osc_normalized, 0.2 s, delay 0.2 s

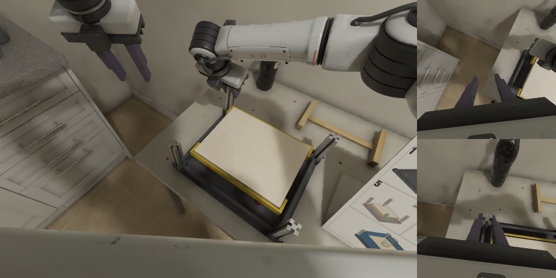R 615 -49 911, 44 -29 -85, -55 -84 0, 24. L 506 200 1049, 29 0 -96, 0 -100 0, 50. Base. Head 3 56. Camera 141 4 1331, 56 3 -83, 5 -100 0

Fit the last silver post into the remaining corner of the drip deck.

[0.001, 0.001, -0.034, 0.000, 0.000, 0.000, 1.00, 0.000, 0.000, 0.000, 0.000, 0.000, 0.000, 0.23, 0.000, 0.000, 0.000, 0.000, 0.000]
